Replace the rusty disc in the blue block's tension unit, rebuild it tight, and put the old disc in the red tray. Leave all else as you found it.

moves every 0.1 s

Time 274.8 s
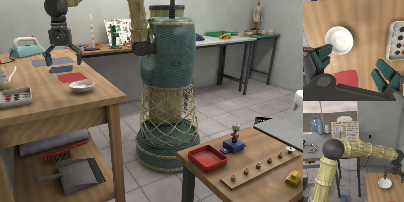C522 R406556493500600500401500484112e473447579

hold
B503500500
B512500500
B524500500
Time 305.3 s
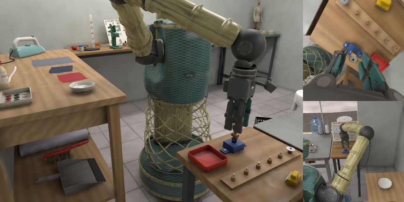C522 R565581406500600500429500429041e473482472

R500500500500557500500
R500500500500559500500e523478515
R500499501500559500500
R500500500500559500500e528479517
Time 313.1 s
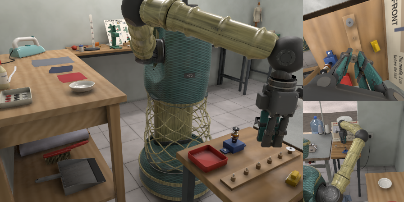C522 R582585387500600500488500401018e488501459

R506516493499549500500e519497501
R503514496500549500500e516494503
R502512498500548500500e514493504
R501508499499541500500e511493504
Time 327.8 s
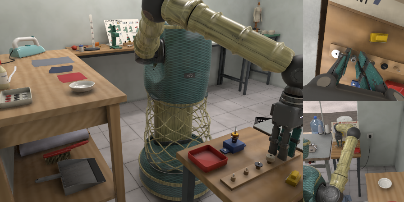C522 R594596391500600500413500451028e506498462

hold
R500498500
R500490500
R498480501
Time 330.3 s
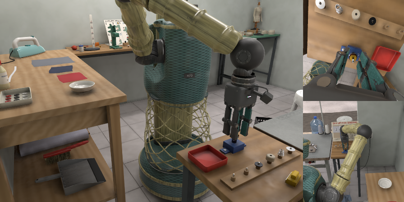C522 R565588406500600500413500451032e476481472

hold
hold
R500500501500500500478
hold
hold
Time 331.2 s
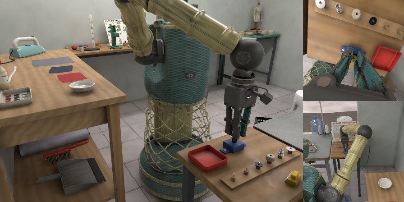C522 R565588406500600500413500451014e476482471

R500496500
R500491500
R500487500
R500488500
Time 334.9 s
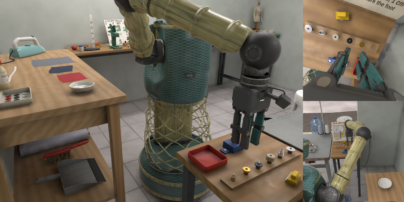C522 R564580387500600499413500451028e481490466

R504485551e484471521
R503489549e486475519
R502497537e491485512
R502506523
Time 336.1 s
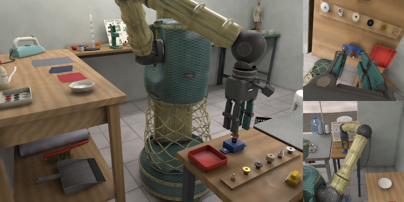C522 R565584406500600500413500451036e476480473

R500519500
R500513501
R500508500e499505496
R500504500
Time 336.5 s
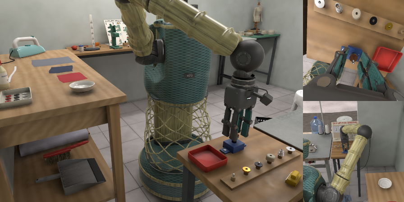C522 R565589406500600500413500451036e476482471

hold
hold
R500499501500500500476
R500500500
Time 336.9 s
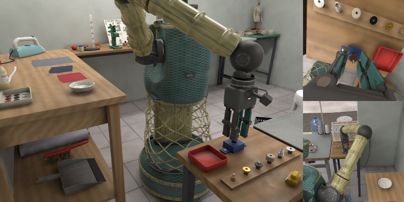C522 R565589406500600500413500451023e476482471

hold
hold
hold
R500497500
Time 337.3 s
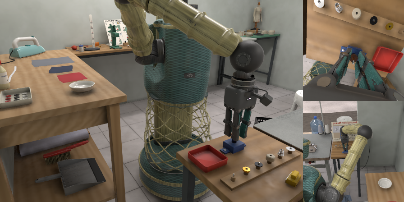C522 R565589406500600500413500451020e476482471

R500494500
R500489500
R500487500
R500491500
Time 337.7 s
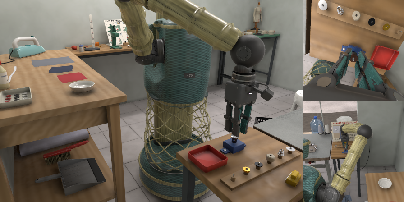C522 R565585406500600500413500451020e476481472

R500496500
hold
hold
R500488500
R498478499
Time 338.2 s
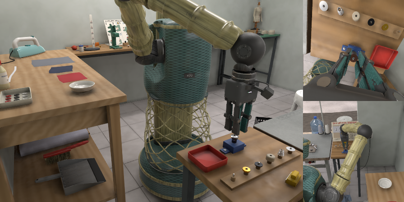C522 R565583406500600500413500451020e476480473

R487480492e489498504
R475491483e482505499
R465504476e479510496
R461511474e479513495
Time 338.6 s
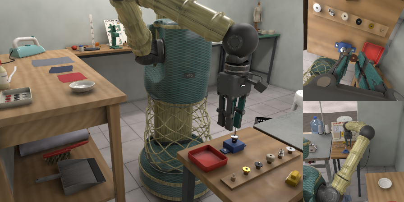C522 R555578400501600500413501451020e469481473

R462517475e481515494
R466520477e484515493
R477520485e490513493
R489517493e496509495
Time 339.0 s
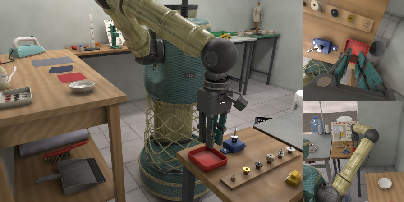C522 R541586390501600501413501451020e462487471

R497510497e500504497
R499505499e501502498
Re500500500
R500500501
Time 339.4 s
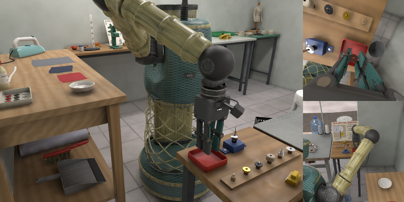C522 R540590389500600500413500451020e462488470

R501499501
hold
hold
hold
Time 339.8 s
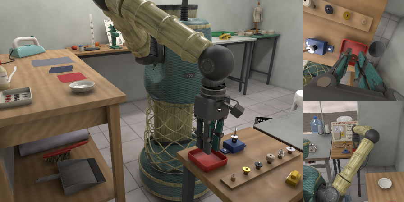C522 R540589389500600500413500451020e462488470

R500507500
R500514500
R500519500
R500518500e501508495
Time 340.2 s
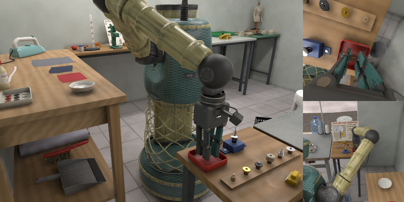C522 R540596389500600500413500451020e462490469

R500514501e500507496
R500510501500500500512e500505497
Re500502498
hold
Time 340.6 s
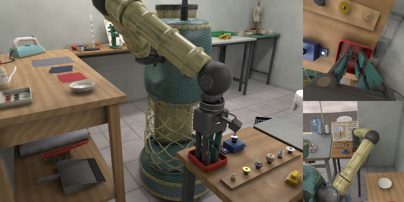C522 R540599390500600500413500451020e462492467

hold
hold
hold
R501497500
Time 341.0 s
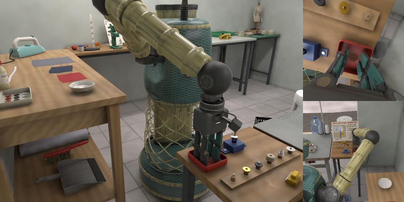C522 R540599390500600500413500451033e462492467

R501484500
R503471500
R519471503e510490504
R536481505e524494499
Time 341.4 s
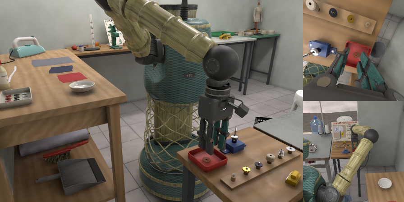C522 R546589390501600500413500451033e464488469

R547490504e533497495
R549493505e536499494
R549496506e536501495
R548498506500500500503e537502496
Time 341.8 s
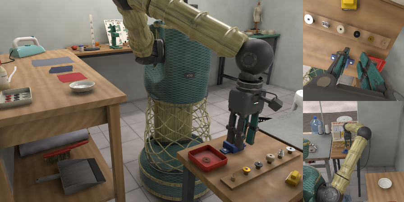C522 R567586392500600500413500451033e479488467

R549498506e537503496
R549498506e537504496
R548499505e537506497
R548500505e537507498
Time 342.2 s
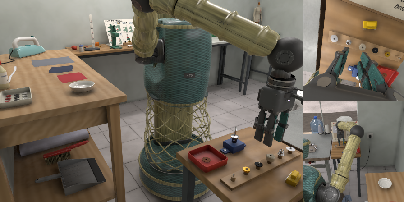C522 R588586395500600501413500451036e496490465

R547502506e536508499
R543503505e534509499
R531505504e525509499
R519507503e515507499
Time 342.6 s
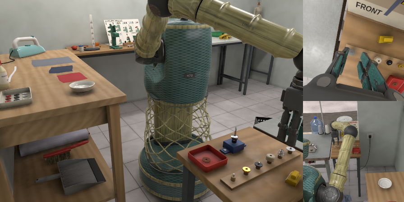C522 R604588397500600501413500451036e510494464

R508505501e506504499
R502503500
hold
hold
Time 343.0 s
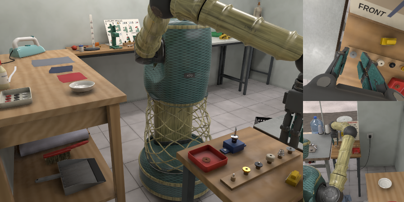C522 R605589397500600500413500451036e512495464

hold
hold
R500509501
R500517500
R500518500
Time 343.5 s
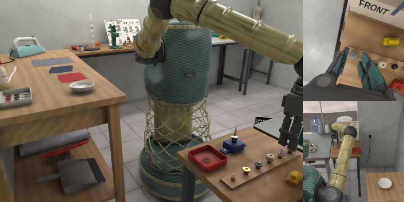C522 R605593397500600500413500451036e513496463

R500513500
R500507501499500500500
hold
hold
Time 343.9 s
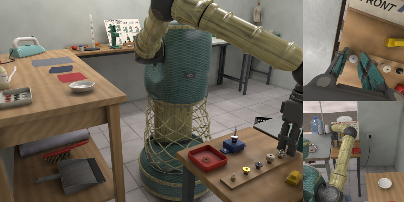C522 R605596397500600500413500451036e513497463

R500499500500500500477
hold
hold
R500500500
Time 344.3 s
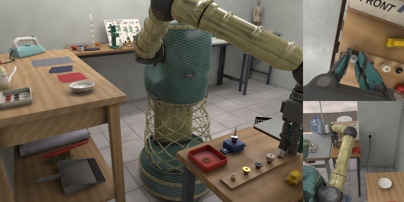C522 R605596397500600500413500451020e513497463

hold
hold
R500489500500500500490
R498479500e494493503
R488474503
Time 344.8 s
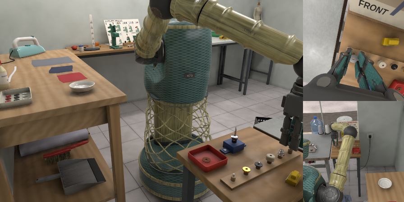C522 R604591397500600500413500451020e512496464

R476477506
R465478509
R457481511e459479509
R454484511e456481509
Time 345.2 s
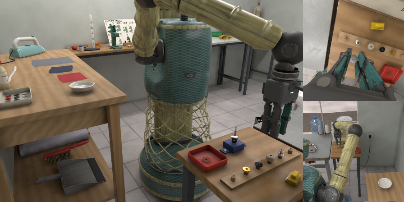C522 R588582401500600499413500451020e498486468

R453487510e457483510
R456489510e460485511
R460493510e464489511
R468499508
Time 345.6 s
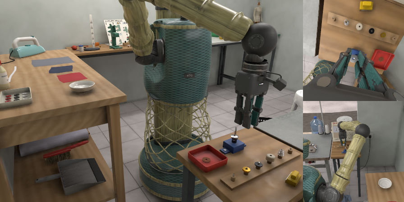C522 R570578405501600499413500451020e480480472

R477506506
R489510503
R497510501
R500508500
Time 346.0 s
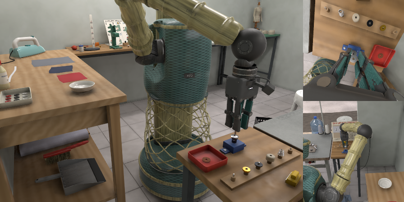C522 R565582406500600500413500451020e476479473

R501506500
hold
hold
hold
R500504500
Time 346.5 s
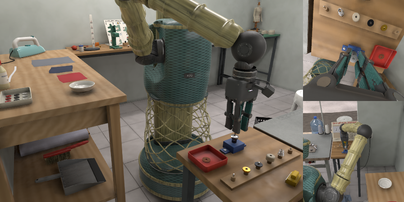C522 R565583406500600500413500451020e476480473

R500509500
R500512500
R500511500
R500514500e499508495
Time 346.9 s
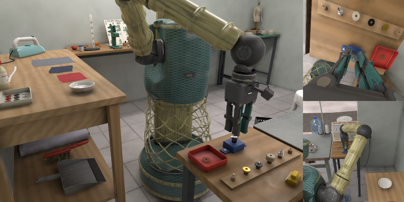C522 R565585406500600499413500451020e477480472

R500516500501500500512e499508494
Re500504497
R500499501
hold
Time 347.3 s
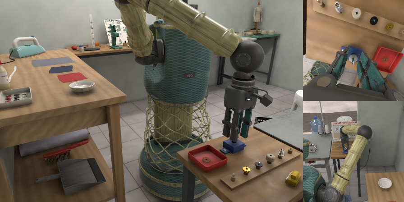C522 R565589406500600500413500451033e476483471

R500497499
R500484500
R500470498
R499472482e501499501
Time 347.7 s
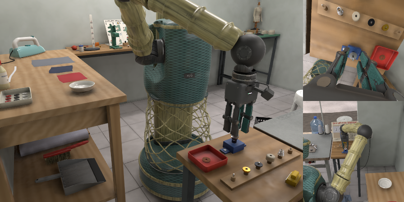C522 R565583406500600500413500451033e476480473

R498484464e506512490
R497501453e512522483
R497510451e516527480
R497515453e517529480
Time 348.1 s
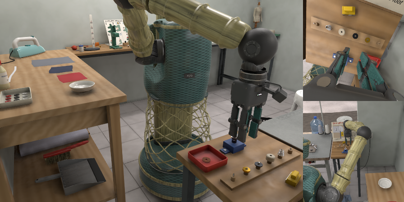C522 R564580388500600501413501451033e480488467

R497517456e517528482
R498518469e513523487
R499516483e507515492
R499510493e503507496
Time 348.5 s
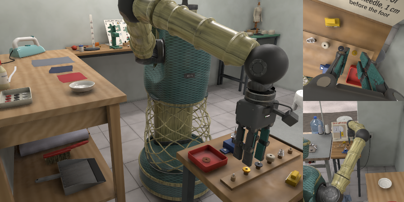C522 R563587374500600501413501451033e486498461

R500506499e501502499
hold
hold
hold
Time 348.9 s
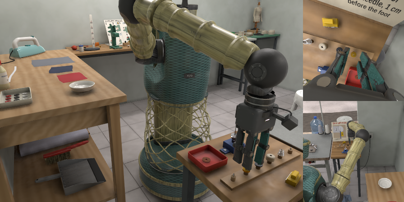C522 R563589374500600500413500451033e486499460

hold
R500509500
R500517500
R500518500
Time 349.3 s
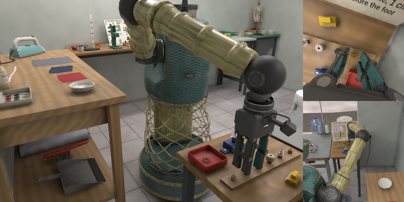C522 R563594373500600500413500451033e486500460

R500513500
hold
R500502500
R500500500500500500478
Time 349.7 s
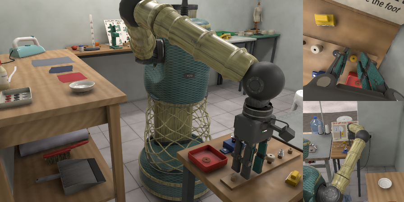C522 R563596373500600500413500451033e487501459

hold
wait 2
R500500500
hold
R500500500500500500495
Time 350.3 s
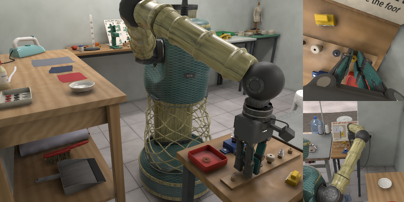C522 R563596373500600500413500451014e487501459

hold
hold
hold
hold
R500490500e498497501
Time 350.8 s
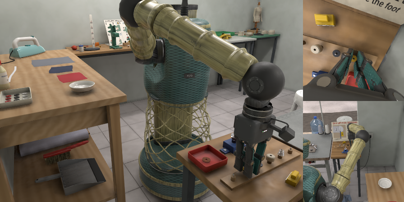C522 R563596373500600500413500451014e487501459

R500479502e497492504
R501469512e494482509
R503467523e490474514
R503470537e485469518
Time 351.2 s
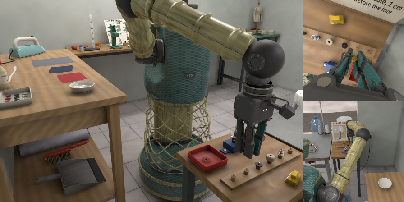C522 R564583380500600500413500451014e484494463

R503477547e482468521
R503483551e483470521
R504489549e486475519
R503499538e490484513
